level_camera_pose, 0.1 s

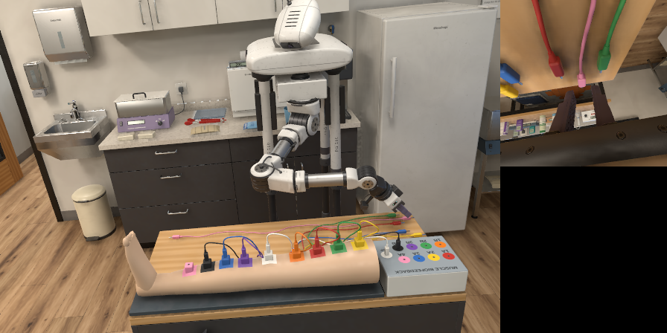R 487 816 1274, 67 74 11, -16 -1 99, 25. Base. Camera 1712, -4 42 91, 100 9 0
R622704569567574511484499599025 B500500500

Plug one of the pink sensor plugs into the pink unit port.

R622707569
